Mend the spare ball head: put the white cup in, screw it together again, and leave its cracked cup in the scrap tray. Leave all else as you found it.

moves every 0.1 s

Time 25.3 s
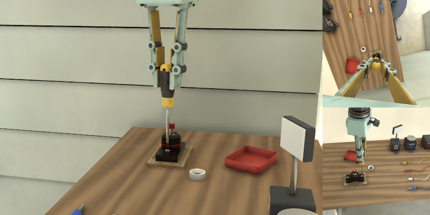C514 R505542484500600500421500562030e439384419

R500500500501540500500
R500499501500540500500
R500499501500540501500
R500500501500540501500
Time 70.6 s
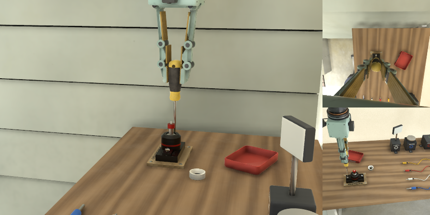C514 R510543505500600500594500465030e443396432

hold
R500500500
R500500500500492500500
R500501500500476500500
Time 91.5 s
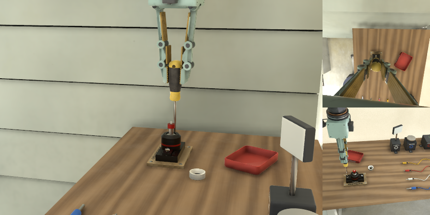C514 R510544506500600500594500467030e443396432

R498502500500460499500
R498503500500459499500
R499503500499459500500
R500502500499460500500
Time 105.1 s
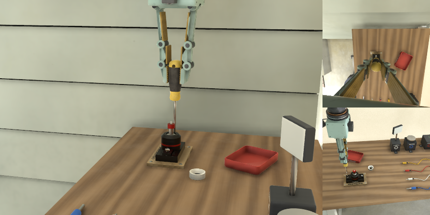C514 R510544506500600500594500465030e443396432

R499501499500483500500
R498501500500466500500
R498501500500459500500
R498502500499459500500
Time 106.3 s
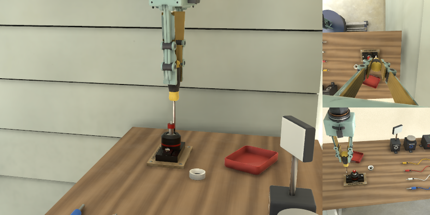C514 R509544505500600501530499595030e442394431

R500502498499460500500
R500502498498460500500
R501502498499459500500
R501502498499459500500
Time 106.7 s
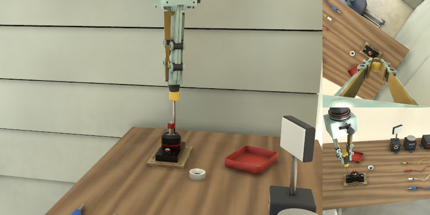C514 R509543505500600501470499595030e442394431

R501502498499460500500
R501502498499460499500
R501502498499459499500
R502502498499459499500
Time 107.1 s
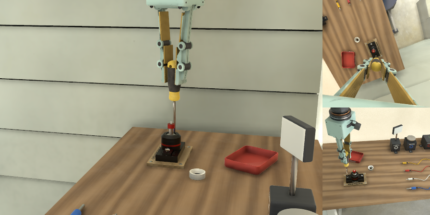C514 R509543504500600502421499561030e443394430

R502502499498460499500
R502502499498459499500
R502502499499459499500
R502502499499460499500
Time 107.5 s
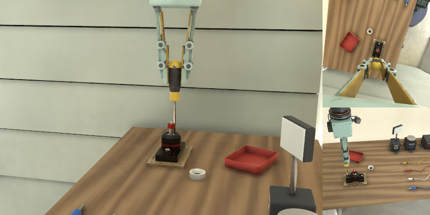C514 R510543504499600501400499504030e443395430

R502502500499460499500
R502502501498459499500
R502502501499459499500
R502502500499459499500
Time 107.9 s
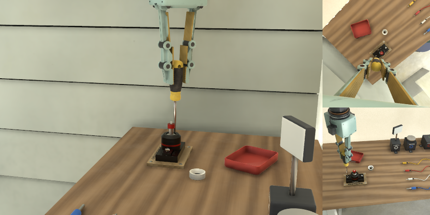C514 R511543505499600500416499446030e444396431

R501502500500460499500
R501502501500460499500
R501501501499464498500
R500497500499479498500
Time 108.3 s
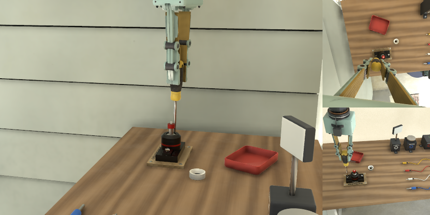C514 R511543505499600500460500409030e444396431

R500495499500499499500
R501495498500520500500
R500498499500534500500
R499500499499540500500
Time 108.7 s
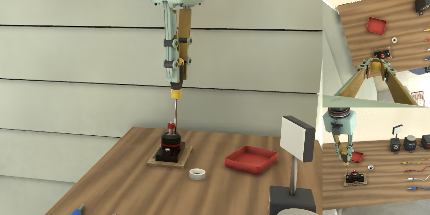C514 R511542504500600500440500420030e443395430

R498500499499541500500
R499500499500540500500
R499500499500539500500
R499499499500540500500
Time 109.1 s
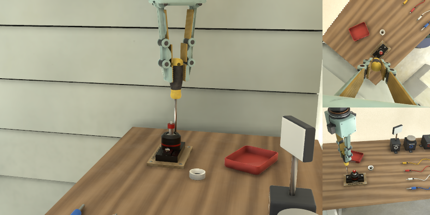C514 R510542504500600500405500468030e443394430

R498500500500541500500
R498500500500540500500
R498500500500540500500
R499499500500540500500
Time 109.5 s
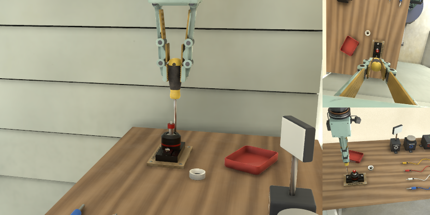C514 R510542504500600500402500522030e442394430

R499499501500540500500
R499500501500540500500
R498500501500540500500
R498500501501540500500
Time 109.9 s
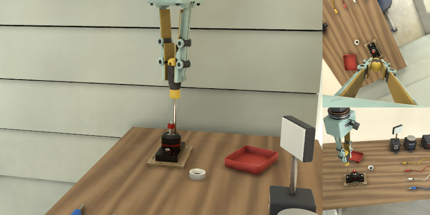C514 R509542504500600500438500579030e442394431

R499499501501540500500
R500500502500540500500
R500500502500540501500
R500500502500540500500
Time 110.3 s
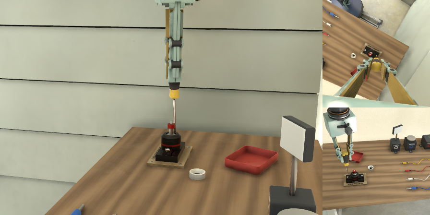C514 R509542505500600500495500600030e442394431

R500499501500540500500
R500500502500540500500
R500500502500540500500
R500500501500540500500
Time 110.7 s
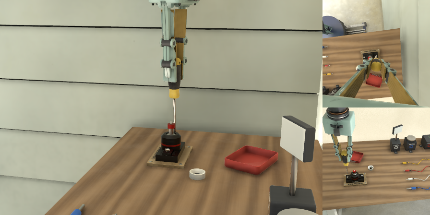C514 R509542505500600500546500589030e442395431

R501500501500540500500
R501500501500540500500
R501500501500540500500
R501499501500541499500
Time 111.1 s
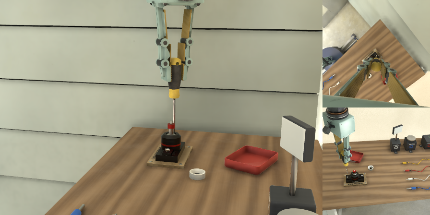C514 R509542506500600500589501546030e442395432

R502500501500540499500
R502500500500540500500
R502500500501540500500
R501501500501533500500
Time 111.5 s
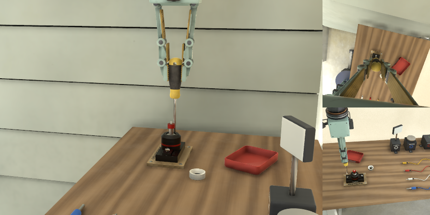C514 R510542506500600500598500479030e443395432

R500504500500516500500
R500506500500504500500
hold
hold
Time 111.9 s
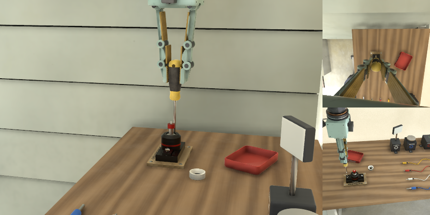C514 R510543506500600500594500465030e443396432

R500501500499483500500
R499501500499466500500
R498501500500460500500
R498501499500459500500
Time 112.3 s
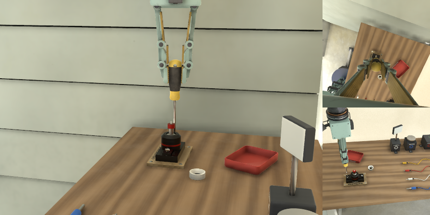C514 R510543506500600501600500504030e443396432

R498502499499459500500
R499502499499460500500
R499501499499460500500
R499501498499459500500
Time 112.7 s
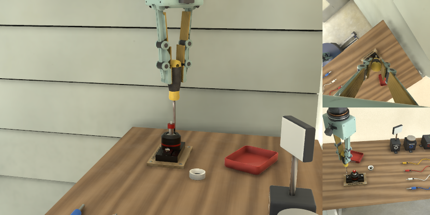C514 R509543506500600501580499561030e442395431

R499502498499459500500
R499502498499460500500
R500502498498460500500
R500502498498459500500
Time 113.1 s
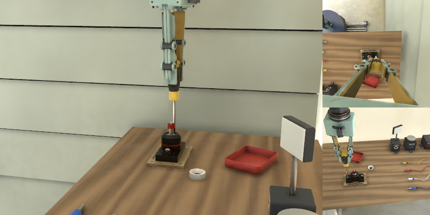C514 R509543505500600501530499595030e442394431

R500502498499460500500
R501502497499460500500
R501502498499460500500
R501502498498460499500
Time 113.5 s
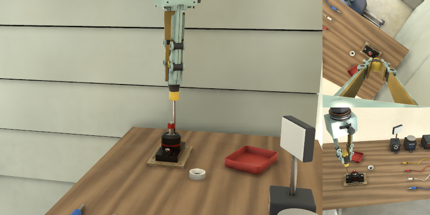C514 R509543505500600502477498597030e443394430

R501502498498460499500
R501502498499460499500
R502502498499459500500
R502502498499460499500
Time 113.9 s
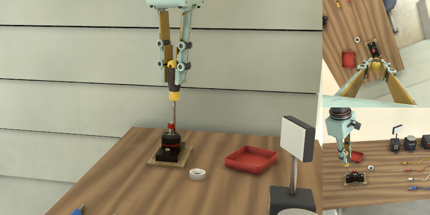C514 R509543504500600501425499567030e443394430

R502502499498460499500
R502502499498460499500
R503502499498460499500
R502502499499460499500
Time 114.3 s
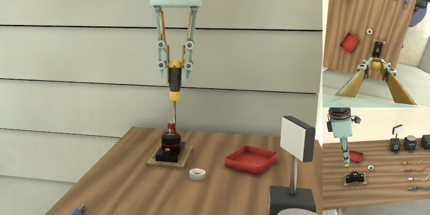C514 R510543504499600501400499504030e443395430

R502502500499459499500
R502502501499460499500
R502502501499460499500
R502502501499460499500
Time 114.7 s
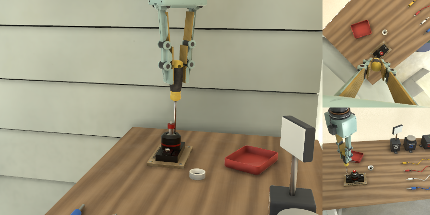C514 R511543504499600501412500452030e444395431

R502502501500460499500
R501502501500459499500
R501500501500465499500
R501497501499480499500
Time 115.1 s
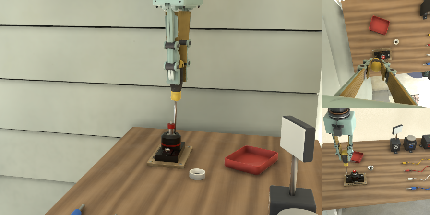C514 R511543505499600501455500411030e444396431

R500494500499499499500
R500495499500520499500
R499498499500535500500
R499500498500540500500
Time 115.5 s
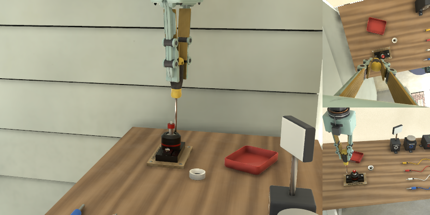C514 R511542505500600500440500420030e443395431

R499500498500540500500
R499499499500540500500
R499500499500540501500
R498500499500540501500
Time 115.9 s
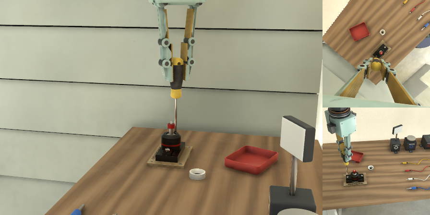C514 R511542504500600500405500469030e443394430

R498500500500540500500
R498500500500540500500
R498500500500540500500
R498499500500540500500
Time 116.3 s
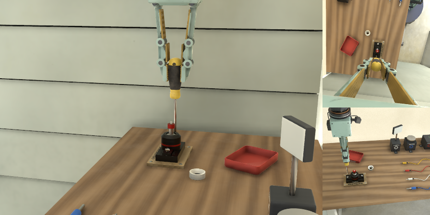C514 R510542504500600500404500529030e442394430

R498499501500540500500
R499500501500540500500
R499500501500540500500
R499500501500540500500
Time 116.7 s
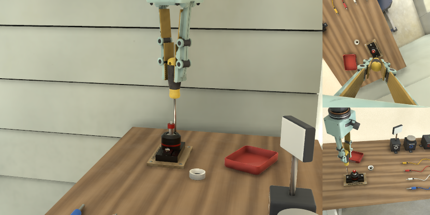C514 R509542504500600500438500579030e442394430

R499500502500541500500
R499500502500540500500
R499500502500540500500
R500499502501540500500
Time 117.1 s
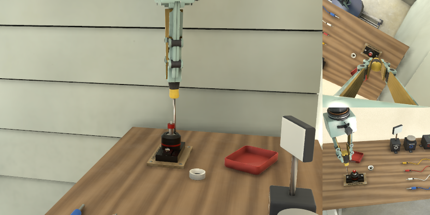C514 R509542505500600500495500600030e442394431

R500500502501540500500
R500500501500540501500
R500500501500540500500
R501500502500540500500
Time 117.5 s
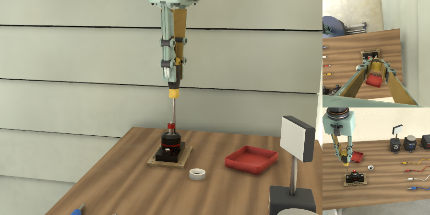C514 R509542505500600500553500585030e442394431

R501499502500540500500
R502500501500540500500
R501500501500541500500
R501500501500540500500
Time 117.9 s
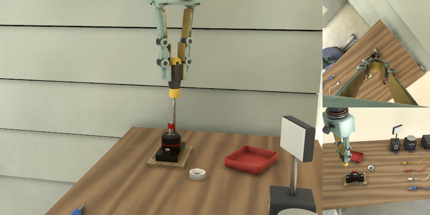C514 R509542506500600500592500539030e442395432

R502500501500540500500
R502499500500540500500
R502499500500540499500
R501501500500533499500
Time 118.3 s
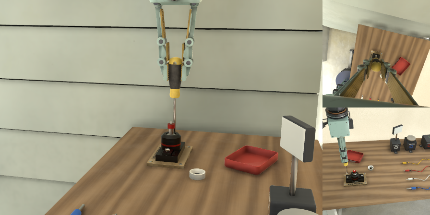C514 R510542506500600500598500479030e443395432

R500505500500517500500
R500506500
hold
hold
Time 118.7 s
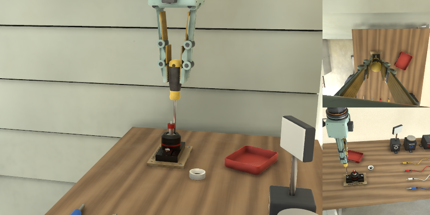C514 R510543506500600500593500464030e443396432

R499501500500483500500
R499501500500466500500
R498501500500460500500
R498501499500459500500
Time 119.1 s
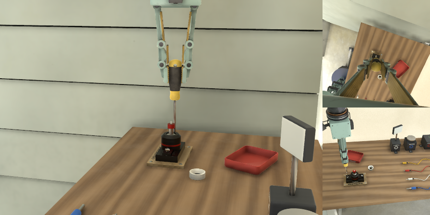C514 R510543506500600500600500504030e443396432

R498501499500459500500
R498501499499459500500
R498501499499460500500
R499501498499460500500
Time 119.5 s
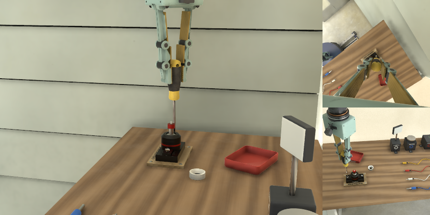C514 R509543506500600501584499555030e442395432

R499501498499460500500
R500501498499460500500
R500501498499460500500
R500501498499460500500
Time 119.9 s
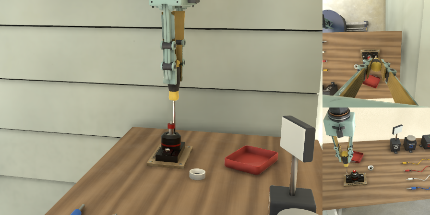C514 R509543505500600501537499593030e442394431

R500501498499460500500
R500501498499459500500
R501501498499459500500
R501501498499460500500
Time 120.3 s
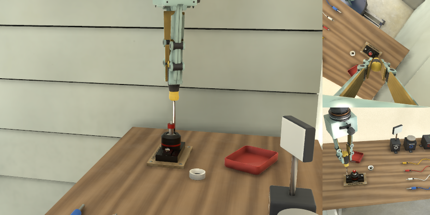C514 R509543505500600501469499595030e442394431

R501501498499460500500
R501501498499460500500
R502501498499460500500
R502501499499460499500
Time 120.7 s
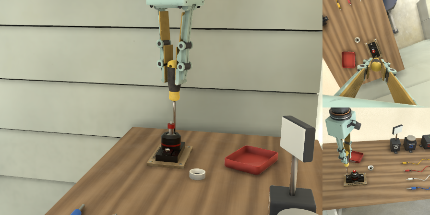C514 R509543504500600501420499561030e443394430

R502501499499460499500
R502501500499460499500
R502501500499459499500
R502501500499460499500
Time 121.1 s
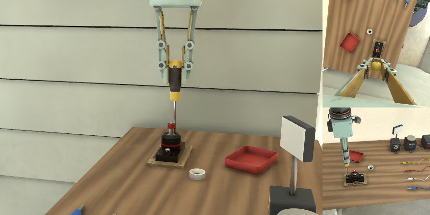C514 R510543504500600501400500504030e443394430

R502501500499460499500
R502501501499460499500
R502501501499459499500
R502501501499460499500
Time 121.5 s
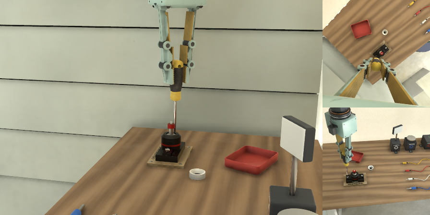C514 R511543504500600501412500452030e444395430

R502501501499460499500
R501501501499460499500
R501500501499465499500
R500496501499480499500
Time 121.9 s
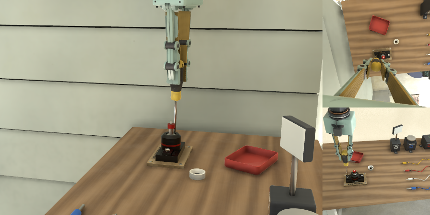C514 R511543505499600501460500409030e444396431

R500494500499499499500
R500494499500520499500
R500498499500534500500
R499500498500540500500
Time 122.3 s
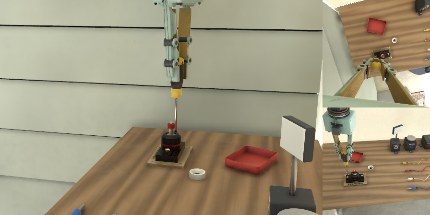C514 R511542505500600500446501416030e443395430

R499500499500540500500
R498499499500540500500
R498500499500540501500
R498500499500540501500
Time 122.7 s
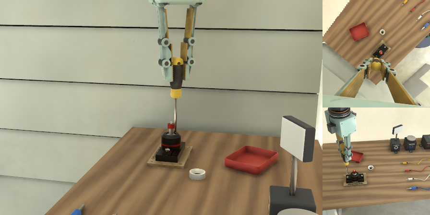C514 R510542504500600500405500469030e443394430

R499500499500540500500
R498499500500540500500
R498500500500540500500
R498500500500540500500
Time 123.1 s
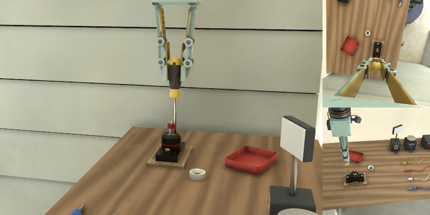C514 R510542504500600500404500529030e442394430

R498500501500540500500
R498499501500540500500
R499499501500540500500
R499500501500540501500
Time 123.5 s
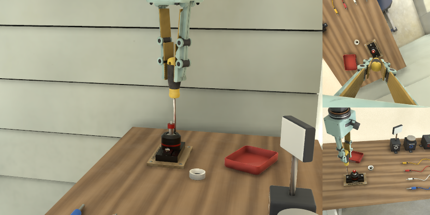C514 R509542504500600500438500579030e442394430

R499500502500540501500
R499500502500540500500
R499500502500541500500
R500500502500540500500
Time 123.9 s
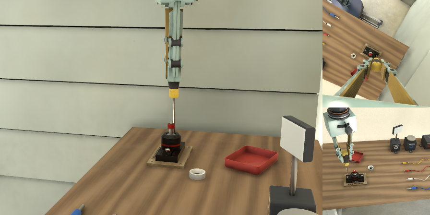C514 R509542505500600500487500599030e442394431

R500500502500540500500
R500499502500540500500
R501500501500540499500
R501500501500540500500
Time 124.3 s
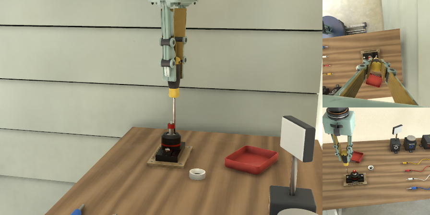C514 R509541506500600500546500589030e442394431

R500500502500540500500
R501500502500541500500
R501500501500540500500
R502500500501540500500
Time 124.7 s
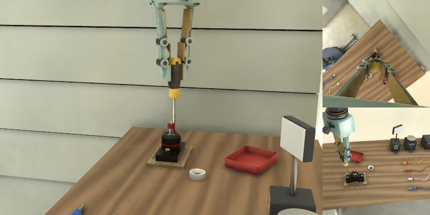C514 R509542506500600500592500539030e442395432

R502499501501540500500
R502499501500540500500
R502500500499540500500
R502502500500533499500
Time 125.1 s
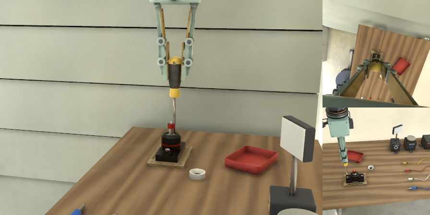C514 R510542506500600500598500479030e443395432

R501504500500517499500
R500505500
R500504500500500500500
hold
